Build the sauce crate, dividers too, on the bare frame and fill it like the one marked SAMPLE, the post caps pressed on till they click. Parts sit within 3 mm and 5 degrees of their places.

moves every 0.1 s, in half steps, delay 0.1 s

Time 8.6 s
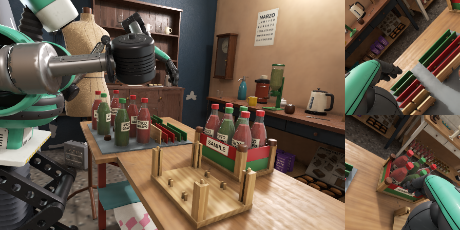C512 R490514470500600501597499525096t515488623i521606624m504606625r487607622l472604602e479498386 L439519564501600501403501476096t515512623i521394624m504394625r487393622l472396602e366537546

hold
R500498483500502500500e502490479
R501498457500504500500e503476449
R503498425500506500500e502462416
R504498399500508500500e494454392
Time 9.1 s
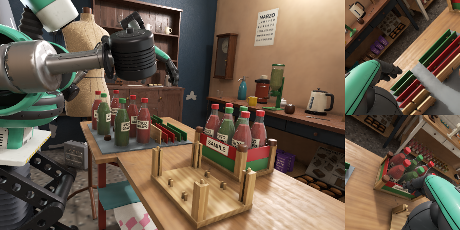C512 R490514463501600501597499522096t515488623i521606624m504606625r487607622l472604602e480493377 L439519565501600501403501476096t515512623i521394624m504394625r487393622l472396602e366537546

R504496384499508502500e483450377
R504494381499510502500e471458376
R502494383499510502500e469482379 L498498499
R502500383499510502500e470512392
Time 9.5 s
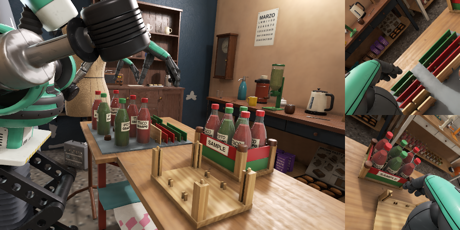C512 R490514439501600501599499516096t515488623i521606624m504606625r487607622l472604602e475486351 L439519564500600500403501476096t515512623i521394624m504394625r487393622l472396602e366538546

R504494384499508502500e461516394
R505496382499508502500
R504496381499510502500
R502498383499510502500
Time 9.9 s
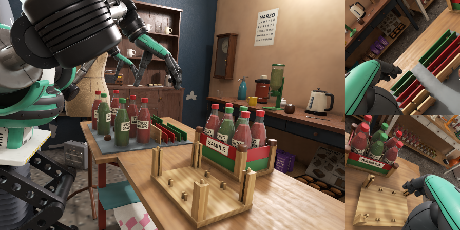C512 R491513415501600501600499510096t515488623i521606624m504606625r487607622l472604602e465491330 L439519564501600501403501476096t515512623i521394624m504394625r487393622l472396602e366537546

R504496384499510502500
R505496382497510501500
R505498382497508501500
R502496383500508500500
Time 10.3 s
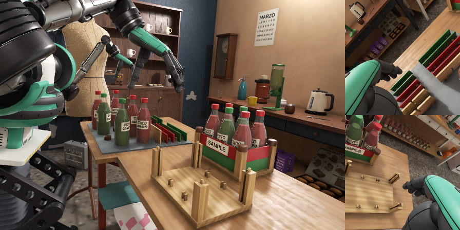C512 R491513390500600500600500503096t515488623i521606624m504606625r487607622l472604602e448498312 L439519564501600501403501476096t515512623i521394624m504394625r487393622l472396602e366537546

R502496383500510500500
R504496384500510500500
R504498384499510502500
R504498384499510502500
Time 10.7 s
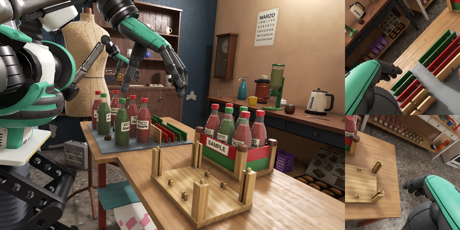C512 R492512366500600501600500496096t515488623i521606624m504606625r487607622l472604602e428504302 L439519564501600501403501476096t515512623i521394624m504394625r487393622l472396602e366537546

R504500384498508499500e419532481
R505504387498508499500
R504518413500508500500
R502532451
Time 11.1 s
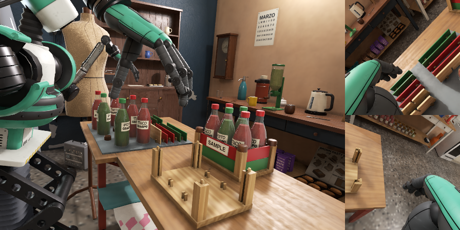C512 R492513344500600501600500490096t515488623i521606624m504606625r487607622l472604602e412510300 L439519564501600501403501476096t515512623i521394624m504394625r487393622l472396602e367537546

R501532481
R498518496
R500504500
hold
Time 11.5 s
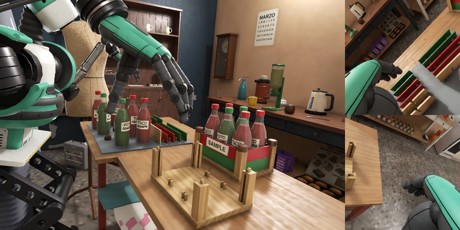C512 R492518342500600500599500490096t515488623i521606624m504606625r487607622l472604602e408511300 L439519564501600501403501476096t515512623i521394624m504394625r487393622l472396602e367537546

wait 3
Lr500503501
Li501500500m501500500r500525500l501510505
Li502500500m502500500r501555484l504540505
Li502500500r502559458l507562483
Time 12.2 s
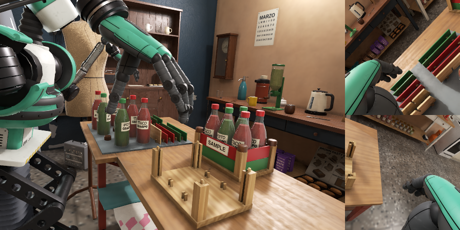C512 R492518342500600500599500490096t515488623i521606624m504606625r487607622l472604602e408511300 L439519564501600501403501476096t515512623i522395624m504394625r487409623l472402605e366537546

Lr502538446l506552457
Lr502513462l503524456
Ll500502475
Lr500500496l500499491
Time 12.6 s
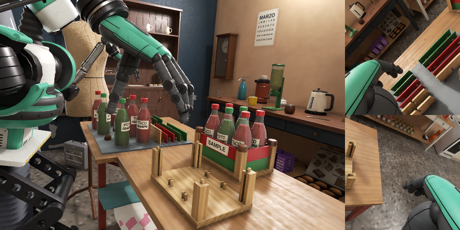C512 R492518342500600500599500490096t515488623i521606624m504606625r487607622l472604602e408511300 L439519564501600501403501476096t515512623i523394624m506394625r490460568l479462566e366537546

Ll500500496
L506500499l501500498
L517502497
L531504494
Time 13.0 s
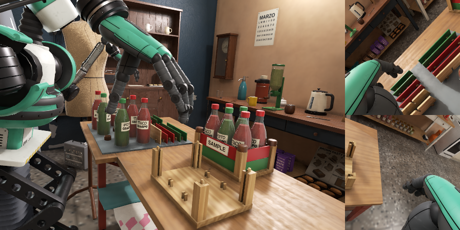C512 R492518342500600500599500490096t515488623i521606624m504606625r487607622l472604602e408511300 L440519564501600501403501476096t515512623i523394624m506394625r490460566l479461560e367537546

L543508491498502499500l500500499e515492506
L556512485e522492507
L567516483499502497500e520488509
L574520480499500497500e519482511
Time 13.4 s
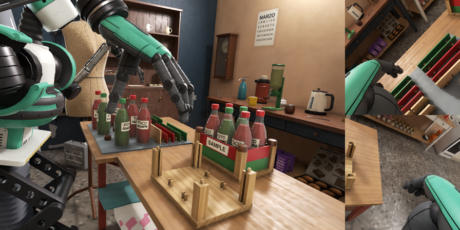C512 R492518342500600500599500489096t515488623i521606624m504606625r487607622l472604602e408511300 L450521562501600500403501477096t515512623i523394624m506394625r490460566l479461560e370534548

L577526480e522480510
L578532478e522480510
L575538479498498499500e520478509
L570544483498496499500
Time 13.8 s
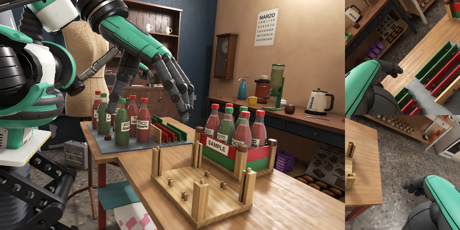C512 R492518342500600500599500489096t515488623i521606624m504606625r487607622l472604602e408511300 L465527558501600500403501477096t515512623i523394624m506394625r490460566l479461559e374529550

L562548487499494497500
L554552491501494498500e510480507
L544552496501494498500e505476506
L535552502500492500500e504476505
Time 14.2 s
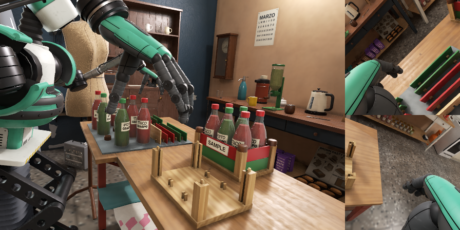C512 R492518342500600500599500489096t515488623i521606624m504606625r487607622l472604602e408511300 L477537555500600500404500473096t515512623i523394624m506394625r490460566l479461559e377523552

L525550505500492500500e502478504
L519544508500492500500e498482503
L510538510501494498500e496484502
L507530507501494498500e499486502
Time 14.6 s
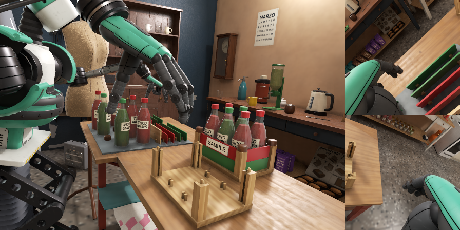C512 R492518342500600500599500490096t515488623i521606624m504606625r487607622l472604602e408511300 L482546556500600499405500468096t515512623i523394624m506394625r490460566l479461559e377520552

L504522505e499486502
L502510504500498500500
hold
hold
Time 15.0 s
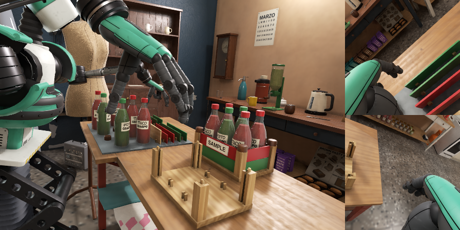C512 R492518342500600500599500490096t515488623i521606624m504606625r487607622l472604602e408511300 L483550558500600500406500466096t515512623i523394624m506394625r490460566l479461559e377519553

hold
Le494490501
Le496478502
Le493474503
Le496478502
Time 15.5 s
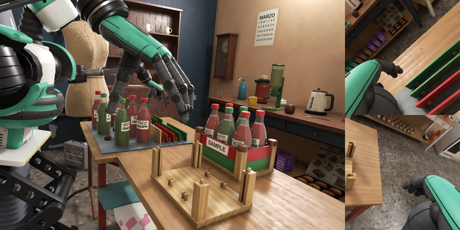C512 R492518342500600500599500490096t515488623i521606624m504606625r487607622l472604602e408511300 L483550558500600500406500466096t515512623i523394624m506394625r490460566l479461559e376515553

hold
Le499484502
hold
L500496500e499486502
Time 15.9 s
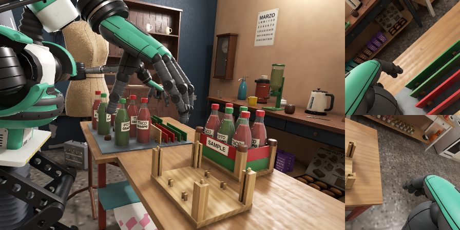C512 R492518342500600500599500490096t515488623i521606624m504606625r487607622l472604602e408511300 L483550558500600500406500465096t515512623i523394624m506394625r490460566l479461559e376512553

Le502488501
hold
L500500500
Le499492502
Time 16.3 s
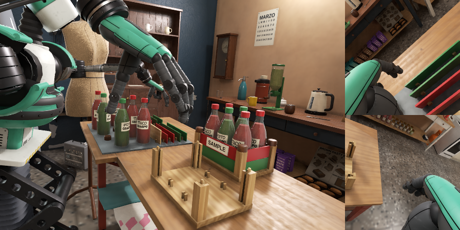C512 R492518342500600500599500490096t515488623i521606624m504606625r487607622l472604602e408511300 L483550558500600500406500465096t515512623i523394624m506394625r490460566l479461559e376511553

Re504504501
hold
hold
hold
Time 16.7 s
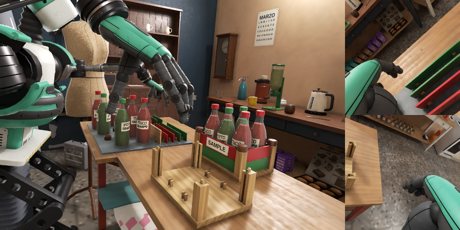C512 R492518342500600500599500489096t515488623i521606624m504606625r487607622l472604602e408512300 L483550558500600500406500465096t515512623i523394624m506394625r490460566l479461559e376510553

hold
L500508522t500495501i500508501m500505500
L502516547501498498500t500490501i500514501m500511500
L502526574501494498500t500489501i501514501m500512500
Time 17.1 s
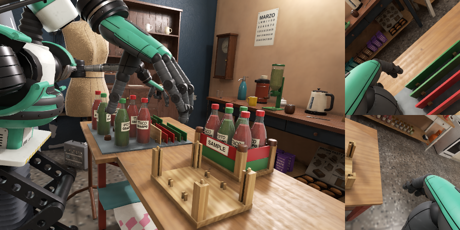C512 R492518342500600500599500489096t515488623i521606624m504606625r487607622l472604602e408512300 L483551560500600500406500465096t515509624i523400625m506397625r490460566l479461559e376510553

L502530589502494497500t500487500i501511500m500512500
L501534598502494497500t500488500i500511500m500512500
L502534600502494497500t500488500i500511500m500512500e518502502
L503534602502492497500t500487500i500511500m500512500e526506501
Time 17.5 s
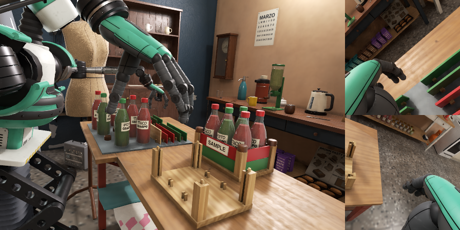C512 R492518342500600500599500490096t515488623i521606624m504606625r487607622l472604602e408512300 L484559581502600500408502461061t515492624i524418626m506415625r490460566l479461559e378512553

L504532600503492495500t500488500i500512500m500512500
L503540592502494497500t500490500i500512500m500512500
L502542582502494497500t500491500i500513500m501512500
L502544554t500491500i500506500m501512500
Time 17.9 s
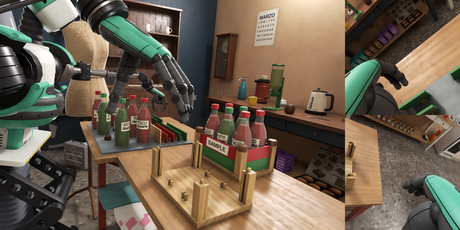C512 R492518342500600500599500489096t515488623i521606624m504606625r487607622l472604602e408512300 L485565598504600501410504458036t515480624i524431626m506428625r490460566l479461559e386515553

L500542524t500490500i500507500m500505500
L500524507t500491500m500506500
Lt500493498i499507498m499505498r500500499
Lt500499500i500501500m500502500r501500500
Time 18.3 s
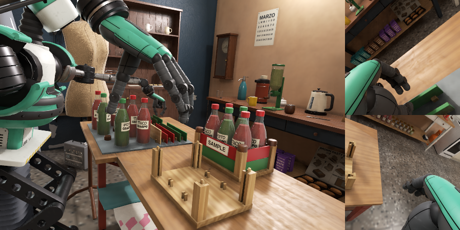C512 R492518342500600500599500489096t515488623i521606624m504606625r487607622l472604602e408512300 L485572604504600502410504456016t515469624i524439626m506437626r490460566l479461559e388517553

Lt500497499i500502499m500502499
L500500500t500502501i500498501m500499501
Lt500496499i500502499m500502499r499500500e502490501
Lt501487496i499506498m500507498r499500497l500500498
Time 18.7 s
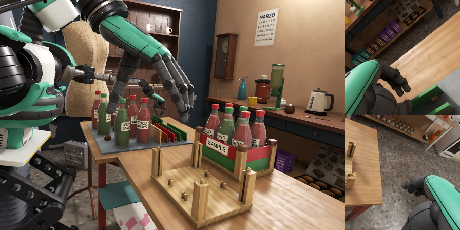C512 R492518342500600500599500490096t515488623i521606624m504606625r487607622l472604602e408512300 L485572604504600502410505456012t515467624i524440625m506439625r491460566l479461559e388516553

Lt500500501i500499500m500500501r499500500l500500501e503482502
Ll500500501
Lm500496501e502480501
Lm500498500
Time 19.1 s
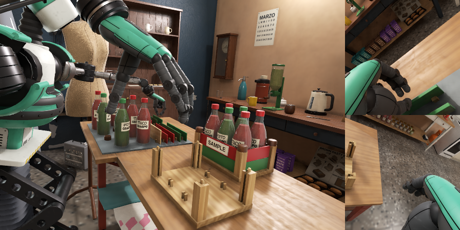C512 R492518342500600500599500490096t515488623i521606624m504606625r487607622l472604602e408512300 L485572604504600502410504456011t515466625i523440625m506440626r490460566l478461560e388513553

L500496500t500501500e500480500
Le504478501
hold
Le507478500
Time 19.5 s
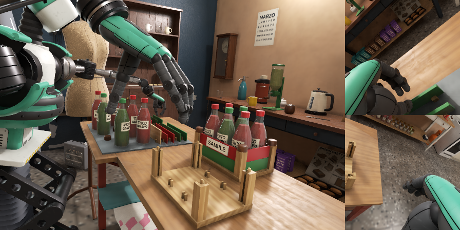C512 R492518342500600500599500489096t515488623i521606624m504606625r487607622l472604602e408512300 L485572604505600502410505456013t515467625i524440625m506439625r490460566l478461560e389509553

L500500500502500501500
hold
L497502501
hold
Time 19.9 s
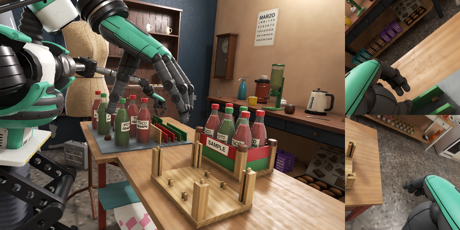C512 R492518342500600500599500490096t515488623i521606624m504606625r487607622l472604602e408512300 L485572604504600502410505456013t515467625i524440625m506439625r490460566l478461560e390507553

hold
hold
L493508507500498500500
L485516514500496500500
L484524513500496500500
